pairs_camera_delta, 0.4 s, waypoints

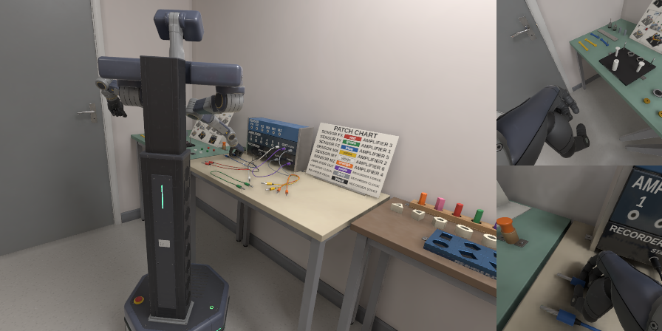R -99 -62 1802, -31 76 58, 78 -15 61, 0, tips 18 36 105, 18 59 107, 6 44 64, -10 41 57, -21 41 52. L -714 -277 1535, 37 86 35, 52 12 -84, 11, tips 17 -29 107, 17 -65 108, 7 -44 74, -10 -40 66, -21 -39 60. Base. Camera 496, 6 -95 -30

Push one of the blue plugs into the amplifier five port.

R: position x=+7 y=-57 z=-33 rotation rx=+0.4 ry=+4.1 rz=+0.7 thumb thumb_x=+1 thumb_y=+8 thumb_z=-5 index index_x=+2 index_y=-9 index_z=-5 middle middle_x=+0 middle_y=+1 middle_z=-2 ring ring_x=+0 ring_y=+1 ring_z=-2 little little_x=+0 little_y=+2 little_z=-1 | L: position x=+0 y=+0 z=+0 grip=+1 thumb thumb_x=+0 thumb_y=+0 thumb_z=+0 index index_x=+0 index_y=+0 index_z=+0 middle middle_x=+0 middle_y=+0 middle_z=-1 ring ring_x=+0 ring_y=+0 ring_z=-1 little little_x=+0 little_y=+0 little_z=+0 | base forward=+0 left=+0 turn_left=+0.0
